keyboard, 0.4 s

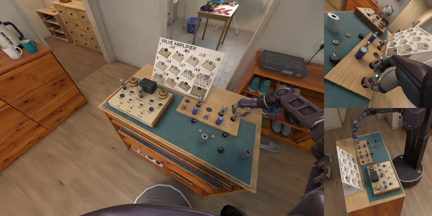R 408 532 380, 0 100 0, -79 0 62, 25, tips 13 20 104, 20 58 105, 5 58 106, -8 34 56, -18 33 50. Base. Head 5 52. Camera 611, 0 79 62, 100 0 0

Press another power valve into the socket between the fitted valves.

> x16 thumb 0 6 -2 index 0 -2 0 middle 0 -2 -1 little 0 0 -1
